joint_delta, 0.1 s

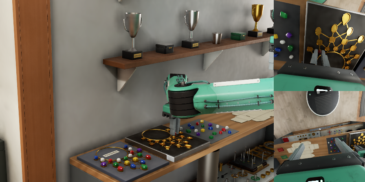R joints 111 41 -83 126 -65 98 -93, 401 -135 313, 0 0 -100, 0 100 0, 110. L joints 79 37 -88 86 81 -84 50, 652 208 37, 0 0 -100, 0 100 0, 13. Torso joints 593. Camera -387 1483 671, 68 -68 -27, -71 -71 2

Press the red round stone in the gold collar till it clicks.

R501500501500501501500500 L500501501502500499501515
